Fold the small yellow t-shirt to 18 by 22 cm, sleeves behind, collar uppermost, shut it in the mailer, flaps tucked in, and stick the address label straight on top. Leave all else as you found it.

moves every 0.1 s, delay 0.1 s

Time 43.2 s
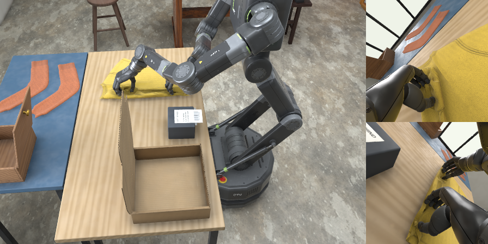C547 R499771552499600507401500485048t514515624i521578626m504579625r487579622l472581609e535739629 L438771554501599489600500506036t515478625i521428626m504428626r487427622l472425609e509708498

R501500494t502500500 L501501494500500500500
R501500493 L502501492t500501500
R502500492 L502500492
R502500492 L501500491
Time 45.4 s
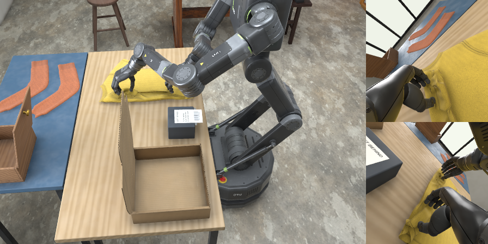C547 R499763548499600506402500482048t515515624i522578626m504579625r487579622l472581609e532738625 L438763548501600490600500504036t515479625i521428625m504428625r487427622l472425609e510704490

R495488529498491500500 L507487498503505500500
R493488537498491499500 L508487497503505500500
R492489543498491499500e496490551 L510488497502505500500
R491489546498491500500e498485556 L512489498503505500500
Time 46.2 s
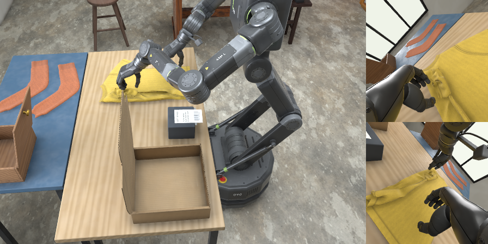C547 R492755581500600501410500457048t515515624i522578626m504579625r487579622l472581609e533727666 L447755546500600498599500490036t515479625i521428625m504428625r487427622l472425609e515702477

R488497533499491500500 L517497500502509500500
R486498529500490500500 L520499502501512500500
R483499527500490500500 L525499503501514500500e509495484
R480499526500490500500 L530499505500516500500
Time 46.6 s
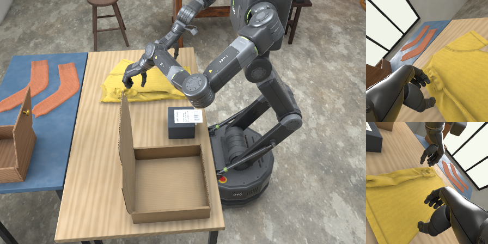C547 R486754594500600500417500445048t515515624i522578626m504579625r487579622l472581609e535717680 L455755546500600500596500474036t515479625i521428625m504428625r487427622l472425609e518701471

R477499525500490500500 L533499507500516499500
R475499523500490500500 L536499509500517499500
R473499522500490500500 L538499509500517500500
R472499521500490500500 L539500511500516500500
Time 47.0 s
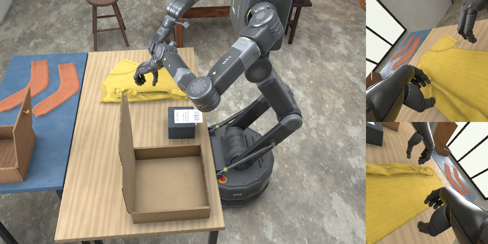C547 R477754603500600500424500435048t515515624i522578626m504579625r487579622l472581609e535710686 L467754549500600499589500454036t515479625i521428625m504428625r487427622l472425609e521700467

R472499519500490500500 L539500512500516499500e506497492
R473500516500490500500 L537499512500516499500e504496493
R473500513500490501500 L535498513501517500500e503497495
R475499509500490501500 L531499513501517500500
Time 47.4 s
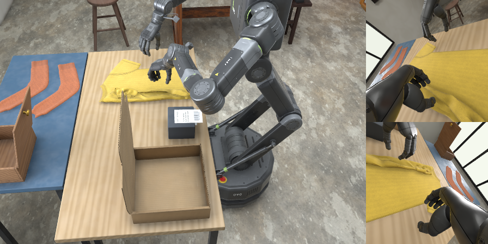C547 R464755611500600500436500423048t515515624i522578626m504579625r487579622l472581609e531704688 L485754555500600500574500433036t515479625i521428625m504428625r487427622l472425609e525699463

R478498505500490500500 L526499513500516499500
R480499501500492500500 L523500514500514499500
R481500500500495500500 L520500515500513500500
R482501499500496501500 L519502517500513500500
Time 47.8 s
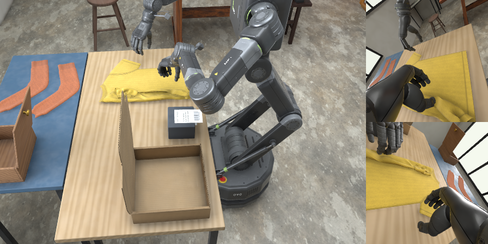C547 R455755612501600500445500416048t515515624i522578626m504579625r487579622l472581609e525704684 L494755561500600500558500419036t515479625i521428625m504428625r487427622l472425609e523699464

R483502499500496501500 L517502520500513500500
R483503499500497500500 L517503523500512500500
R483504500500497500500 L516504525500512500500
R484505499500497500500 L515505526500512500500
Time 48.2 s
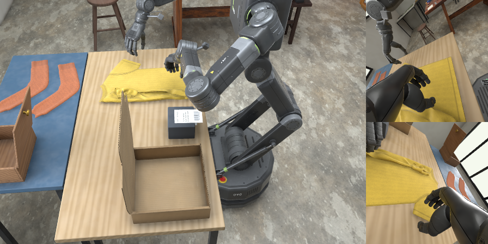C547 R448756612500600499449500414048t515515624i522578626m504579625r487579622l472581609e521705679 L501756570500600499543499410036t515479625i521428625m504428625r487427622l472425609e519701470

R484505498500497501500 L514506528501512500500
R485506499500497501500 L513506530501512500500e484503526
R486506499501496500500 L511506531500512500500e483502529
R486506499501496500500 L509506532500512500500e485502531
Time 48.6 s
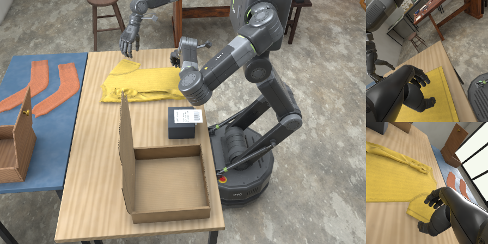C547 R441759612500600499454500411048t515515624i522578626m504579625r487579622l472581609e516706674 L506759582500600500526500403036t515479625i521428625m504428625r487427622l472425609e513703481

R487506498500497501500 L508507532500511500500
R489507498500497501500 L506507530500510500500
R491505498 L505505525501509500500
R494503499500498500500 L503503519501507500500
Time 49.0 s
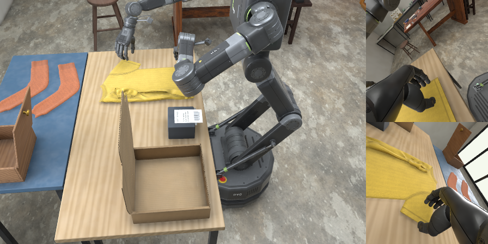C547 R436762612500600500457500409048t515515624i522578626m504579625r487579622l472581609e513706668 L508762595500600499512499401036t515479625i521428625m504428625r487427622l472425609e508704493

R496502499 L502503514501505500500
R497501499 L501501509
L501500503500501500500
L501499500
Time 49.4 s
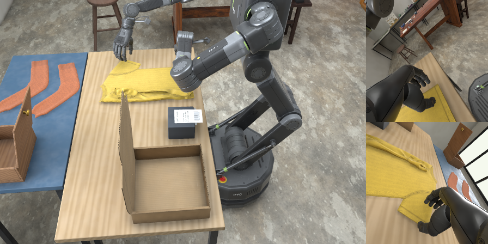C547 R434763612500600499459499409048t515515624i522578626m504579625r487579622l472581609e511706666 L509763599501600500507500400036t515479625i521428625m504428625r487427622l472425609e507704498

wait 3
L501499499
L501499498
hold
hold
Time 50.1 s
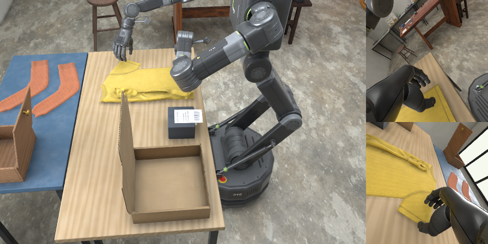C547 R434763612500600499459499409048t515515624i522578626m504579625r487579622l472581609e511706666 L509763599501600500507500400036t515479625i521428625m504428625r487427622l472425609e507704498

hold
R501499498t500505500i499495500m500496500r500495500l500495500 L501500499t500498500i500501500m500501500r500505500l500505500
R501501498 L501502499t501491498i500505499m500502499
R501504498i500495500m500496500r500495500l500495500 L501505499t500497500i500502500m500502500r500502500l500502500
R501507499t500504500i500495500m500496500r500495500l500495500 L501507499t500494499i500503500r500501500l500501500
R501508499501500500500m500496500r500496500 L501509500t501486496i500507498m500504499
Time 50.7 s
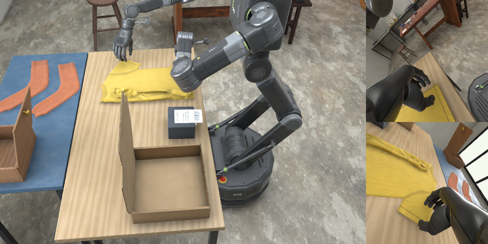C547 R434765611500600499459499409039t515520624i521573626m504574625r487574622l472576609e511707666 L509765599501600500507499400029t516474624i521431625m504430625r487431622l472429609e508705498

R501508499t500504500m500496500 L502511500t499500500i500501500m500501500
R501508498i500497499m499500500 L502511500501501501500t500495499i500504500m500502500
R501509498t500510498i500494499m500498500 L501512499t499508502i500497501m500500501
R501509499t500501500i500499500m500500501 L501511499
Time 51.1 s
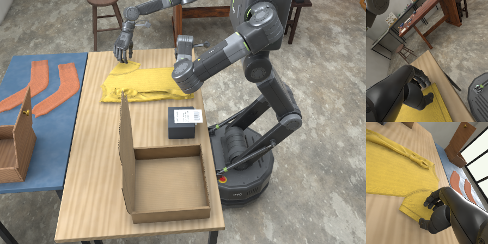C547 R434769611500600500459500409030t515524624i521568625m504571625r487570622l472572609e511709664 L509770599500600500506500400019t515468623i521435625m504432625r487431622l472430609e509708498

R501508499t500506499i500498500m500497500 L501509499
R501506499t500496501i500503501m500499500 L501506499t500503501
R501504499 L501505499
R501503499
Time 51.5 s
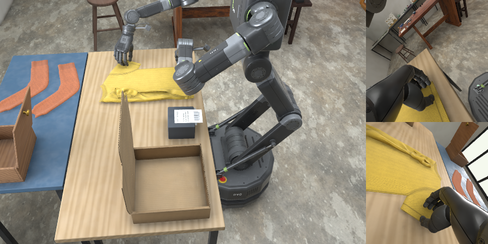C547 R434772611500600500459500409025t515528624i521567625m504569625r487570622l472572609e512710663 L509772599500600501506501400025t515473624i521433625m504433625r487431622l472430609e510709498

R501504500t500497501i500502500 L501503499i500498500
R501503500t500496501i500503500 Lt500502501i500498501
R501503500501499500500i500504500 L500502499
Rt499495500m500501500 Lt501503501
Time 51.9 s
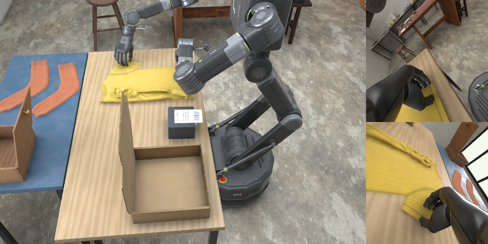C547 R434772611500600500459500409026t516527624i521568625m504569625r487570622l472572609e511710662 L509772599500600500506500400026t515473624i521433625m504433625r487431622l472430609e510709499

Rt499495501 Lm500499500
R502502500t499495501i501503501
Rt499495501m500502501 L501502498
Rt499494501 Li500498500
hold
Lt500504500
hold
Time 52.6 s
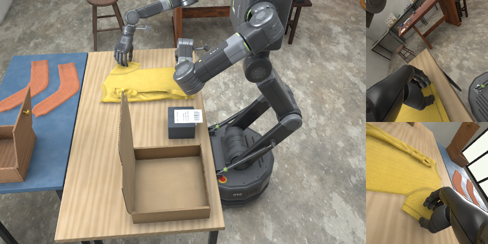C547 R434772611500600500459500409029t515525624i521569625m504570625r487570622l472572609e511710662 L509772599500600500506500400027t515474624i521432625m504432625r487431622l472430609e510709498

Rt499494501
Ri500502501m499501501 Lt501504500
hold
Ri499502500
R502503501t499494500 Lt500502501i500501500r500502500l500502500
Rt499497500i500499500m500499500r500499500l500499500 Lt500495500i500503500m500501500r500506500l500505500
Rt500504500i500496500m501494500r500495500l500495500 Lt501484496i500509498m500504499
Ri500495500 Lt503471489i499516495m500509497r500504500l501504500
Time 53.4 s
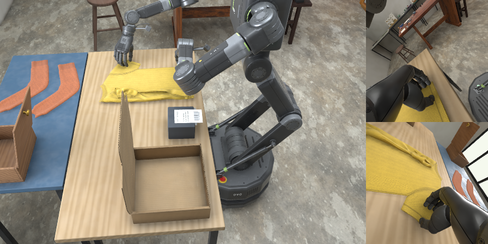C547 R434772611500600500459500409027t515525624i521568625m504567626r487569622l472571609e511710662 L509772599500600500506500400020t515469623i521435625m504433625r487436622l472434609e510709498

Rt500504500i500495500m500494500r500495500l500495500 L500502499t504466485i499519493m500511496r500503500l501503500
Rt500505500i500495500m500494500r500495500l500495500 Lt503477489m500509497r500503500l500503500
Rt500505500i500495500m500494500r500495500l500495500 L501501499i500514495r500503500l500504500
Rt500505500i500494500m500494500r500495500l500495500 L501502499t503480490i500516495m501506499r500503500l500504500
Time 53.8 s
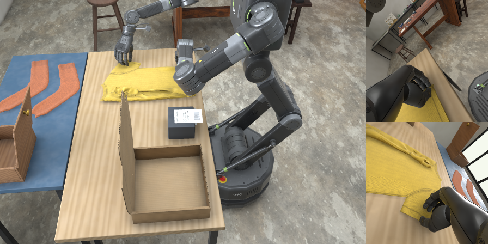C547 R434772611500600500459500409016t515529625i521561626m504559626r487562622l472564609e511710663 L509773599500600500506500400000t516455619i521441623m504441623r487440622l472438609e510709498

Rt500506500i500494500m500494500r500495500l501495500 Lt503479489i499517494m501507498r500503500
Rt500506500i500494500m500494500r500495500l501495500 Lt503478489i499518494m500508498r500503500l500503500
Rt500506500i500494500m500494500r500495500l500495500 Lt503477488i499518493r500503500l500503500
R501502500t500507500i500494500m500494500r500495500l500495500 Lt503476487i499519492m500508497r500503500
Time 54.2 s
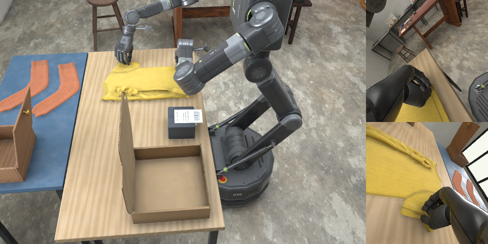C547 R434772611500600501459500409004t514534625i521554626m504553626r487556622l473558609e511710663 L509773599500600501506501400000t517455620i522442625m504444623r487444622l472442609e510709498

Rt501507499i500494499m500494499r500495500l500495500 L501502499t502475487i498520492m501508497r500503500l500503500
Rt500508499i500494498r500495500l500495500
Rt501514496i500493498m500496498r500494500l500494500 Lt502475486r500502500
Rt503528488i499486494m501493496 Lt501474485i495521491m500506498r500502500l500502500
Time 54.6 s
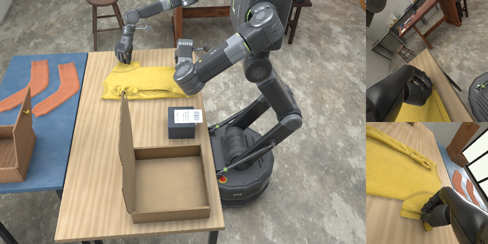C547 R434772611500600501459500409000t515536626i521551626m504549626r487549622l472551609e511710662 L509772599500600501506501400000t519454620i526442625m504448622r487447622l472445609e510709498

Rt505541479i497479490m501489494
Rt505542477i496478489m501489494
Lt501473485i494521491r500501500l500501500
R502503499m498488493 L502502499i494522491m501505498l500501500
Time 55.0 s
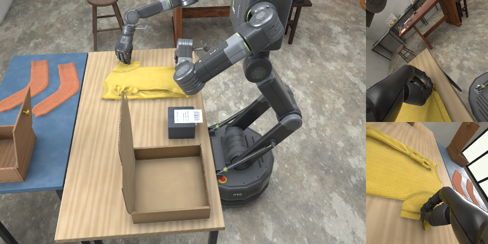C547 R434772611500600501459500409000t515539625i522551626m507549626r487547622l472549609e511710662 L509772599500600501506501400000t519454621i525442625m504449622r487448622l472446609e510709498

Ri497477488 Lr500501500
Li496523490r500501500l500501500
R501502500 L500502498t503473484i498524489m500506497r500502500l500501500
hold
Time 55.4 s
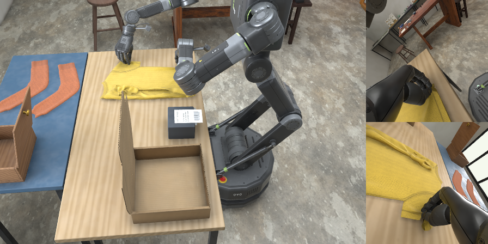C547 R434772611500600501459500409000t514539625i521551626m505548625r487547622l472548609e511710662 L509772599500600501506501400000t517454621i522441626m504449623r487449622l472448609e510709498

Lt503472484
R501503500
hold
Li498525489l500501500
R501502500
L500503499
hold
Lr500501500
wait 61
R501501499 L500502499
R501499499
R501496499 L500501498
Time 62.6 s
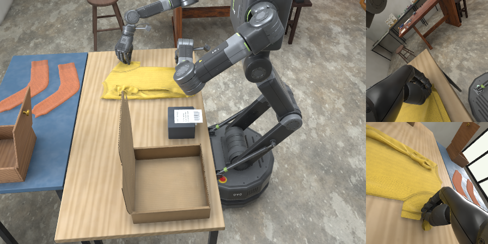C547 R434772611500600501459500409000t514539625i521551626m504548625r487547622l472548609e511710663 L509772599500600501506501400000t516454621i521441626m503449623r487451622l472449609e510709498

R501493499 L500500498
R501490498501500501500 L500498498
R501488497 L500497497501500501500
R501486494502501500500 L501495497502500501500
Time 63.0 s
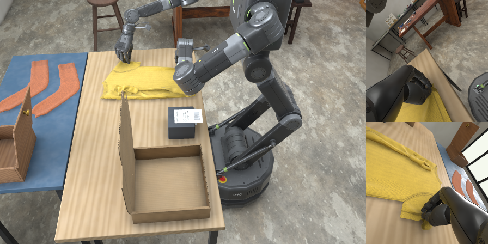C547 R434770611500600501459501409000t514539625i521551626m504549625r487547622l472548609e511709663 L509772599500600501506501400000t516454621i521441626m503449623r487451622l472449609e510709498

R501485492504501500500 L502494496503500500500
R502484489505500500500 L502493495504500500500i499526489
R502483487505500500500 L501493494505500500500
R502484485506500501500 L501494493506500501500t504472484
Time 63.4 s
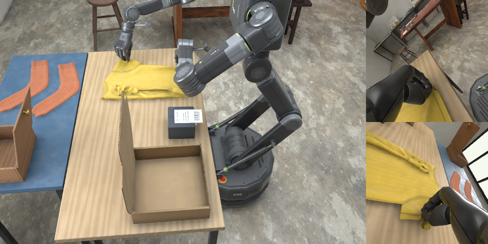C547 R435764608500600506459506409000t514539625i521551626m504549625r487547622l472548609e509706663 L509770598499600505506505400000t516454621i521441627m503449623r487451622l472449609e511709493

R502484483508500501500 L502494492507500501500m502507497l500501500
R502486481509500501500 L502495491507500500500i498526488
R502486479510500501500 L502495491507500500500t504472483
R503488477510500501500 L501495490508500501500
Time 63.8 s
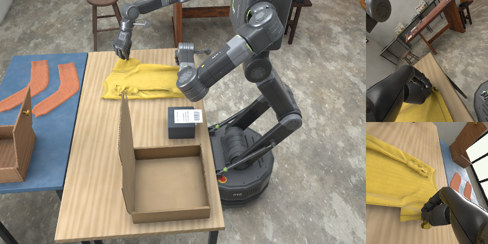C547 R435758601499598518459515410000t514539625i521551626m504549625r487547622l472548609e505703659 L509768595499599515506515401000t517453622i522441627m505449624r487451622l472450609e514709487

R503490477510500500500 L501495489509500501500m500508496r500501500
R503492476511499500500 L502496489509500501500
R502494476512500501500 L502497490509500500500
R502496476512500501500 L502498490510500500500
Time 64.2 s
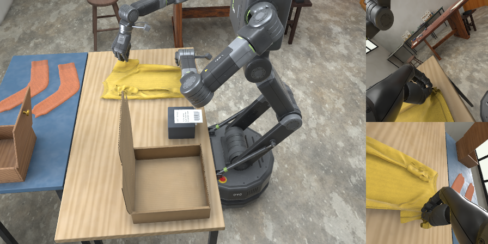C547 R436755592498595532459529413000t514539625i521551626m504548625r487547622l472548609e500700650 L510766591498596527506527404000t518453621i523441627m504449624r487452622l472450609e518709479

R503498476511500501500 L502498490510500501500
R503500477510500501500 L502499490509500501500
R503502478510500501500 L502500490509500500500
R503504478510500501500 L502500491509500500500
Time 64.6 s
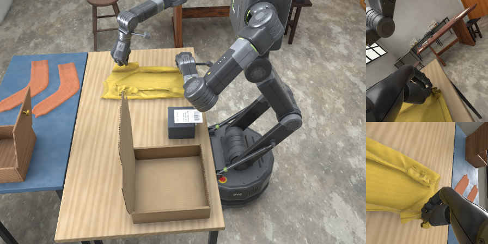C547 R436754583497588547458541419000t514540625i521551626m504548625r487547622l472548609e496697637 L510765588497592540505540408000t518453621i523441627m504449624r487452622l472450609e520705473

R502505480510500501500 L501500491507500501500
R502503488 L501500495504500501500
hold
L501500501
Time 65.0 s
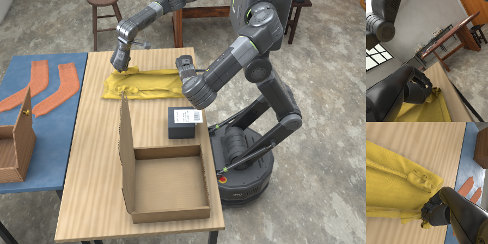C547 R436756577497583556458550424000t515540625i521551626m504548625r487547622l472548609e495697629 L510766585496588548505548412000t518453621i523441627m504449624r487452622l472450609e518701472

hold
hold
hold
hold
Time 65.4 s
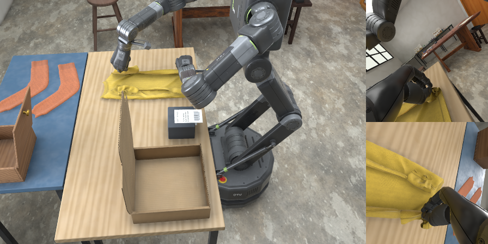C547 R436756577497583556458550424000t515540625i521551626m504548625r487547622l472548609e495697629 L510766585497588547505547412000t518453621i523441627m504449624r487452622l472450609e518701472

R500499501 L501499502
hold
hold
R501499500
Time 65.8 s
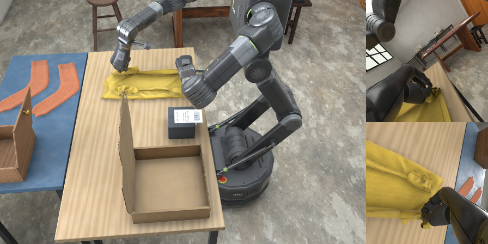C547 R436756577497583556458550424000t515540625i521551626m504548625r487547622l472548609e495697629 L510766585497588547505547412000t518453621i523441627m504449624r487452622l472450609e518701472

hold
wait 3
R501500499501500500500 L502499500501500500500
R501501498503500500500 L502499499
R501503495504499501500 L501500497502500500500
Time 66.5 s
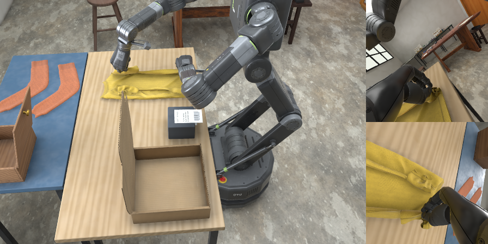C547 R436756577497582557458550424000t515540625i521551626m504548625r487547622l472548609e495696627 L510766585497588548505548413000t518453621i523441627m504449624r487452622l472450609e517700472

R501504494505500501500 L501501496503500500500
R501506493505500501500 L501501497503500501500
R501506494506500500500 L502501497503500501500
R501507494506500500500 L502502497503500500500
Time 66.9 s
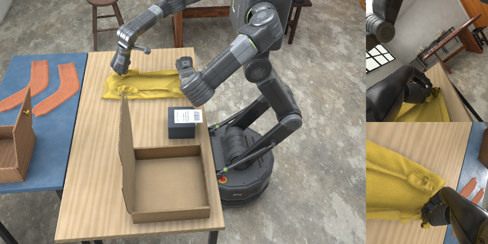C547 R436759575496578562458555428000t515540625i521551626m504548625r487547622l472548609e495696620 L510766584496586551505551414000t518453621i523441627m504449624r487452622l472450609e516698472

R501508494506500501500 L501502498503500500500
R501509495505500501500 L501502499503500500500
R501510497504500501500 L501502499503500500500
R501510497504500501500 L501502499
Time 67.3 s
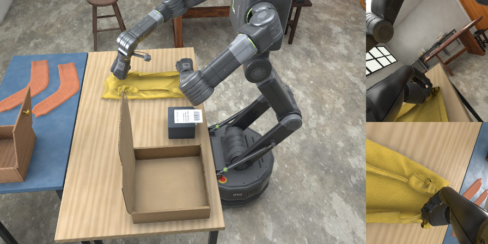C547 R436762572496573568457561433000t515540625i521551626m504548625r487547622l472548609e496697613 L510767583496583555505555417000t518453621i523441627m504449624r487452622l472450609e515697473

R501510497503499501500 L501502499502500500500
R500507498503499500500 L501502499
R500505500502500500500 L501501500501500501500
R501502500
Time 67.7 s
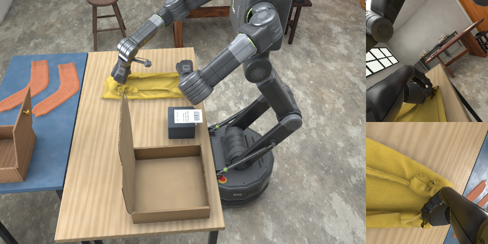C547 R436766571496569572458564436000t515540625i521551626m504548625r487547622l472548609e498697607 L510768582496582557505557418000t518453621i523441627m504449624r487452622l472450609e515697473

hold
hold
hold
hold
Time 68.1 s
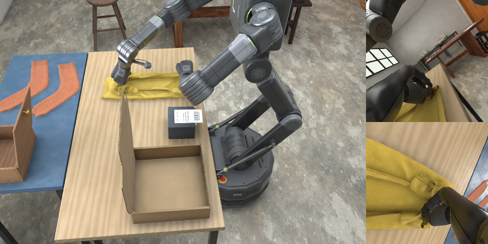C547 R436767571495569572457564436000t515540625i521551626m504548625r487547622l472548609e498697607 L510768582496582558504558418000t518453621i523441627m504449624r487452622l472450609e515697473

hold
R501498502
hold
hold
hold
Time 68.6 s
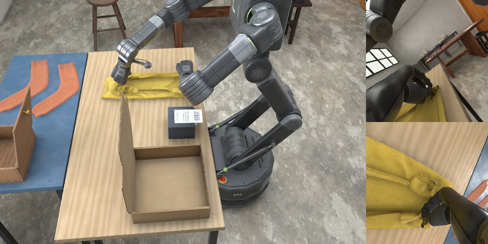C547 R436767571495569572457564436000t515540625i521551626m504548625r487547622l472548609e498697607 L510768582496582558505558418000t518453621i523441627m504449624r487452622l472450609e515697473

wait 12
R501499499 L501500499
R502498497 L501500497
R502498495 L501500495
R502498495 L501499495
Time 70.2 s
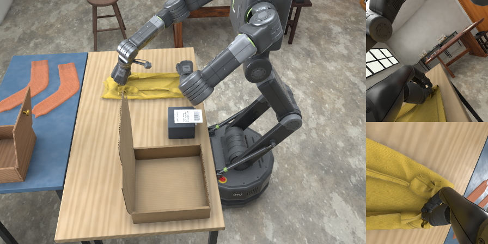C547 R436766570495569572457564436000t515540625i521551626m504548625r487547622l472548609e498697606 L510769581496582557504558418000t518453621i523441627m504449624r487452622l472450609e515697472

R502498497
hold
hold
hold
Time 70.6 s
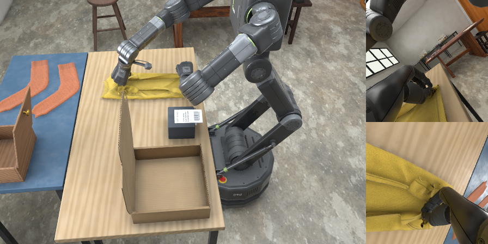C547 R436766569495569572457564436000t515540625i521551626m504548625r487547622l472548609e499697605 L510769580496582558505558418000t518453621i523441627m504449624r487452622l472450609e515696472

hold
Rt505536481i498480490m500491495r500502500l500502500 Lt502476486i497523490m500506497r500498500l500498500
Rt503517491i499494496m500502498r500508500l499508501 Lt500492496i497511495m500497500r500492500l499493501
Rt501495499i500510500m501511499r499518500l499518501 Lt499513502i500497498m500487501r499480502l499487501
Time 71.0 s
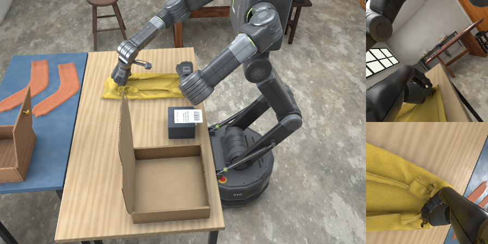C547 R436766569495569572457564436000t514540625i521551626m504548625r487547622l472549609e499697605 L510769580496582558505558418000t517453621i521441627m504449624r487452622l472450609e515696472

Rt501486500i500515500m501518501r499521502l500515500 Lt499521504i503492499m501486502r500485500l500486500
Rt500483501i500515499m501516500r500513500l501512499 Lt498524503i502491499m501485501r501492499
Rt500488501i500509500m500510501l501506499 Lt499513502i501494501m500493501r501496499l501493499
Rt500496500i500502500m500503500 Lt500504500i500499500m500498500l501495500
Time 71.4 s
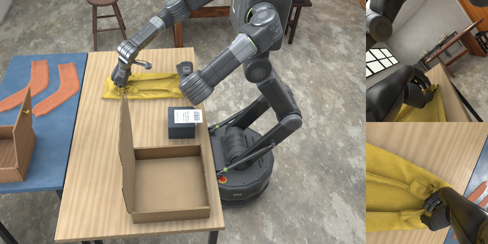C547 R436766569495569572457564436024t515527624i521567625m504567625r487568622l472567609e499697605 L510769580496582558504558418026t515473624i521433625m504433625r488435622l472434609e515696472

Lt500499500
Rt500501500m500499500
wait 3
R501498500 L501498500
R501496499499500500500 L501497499
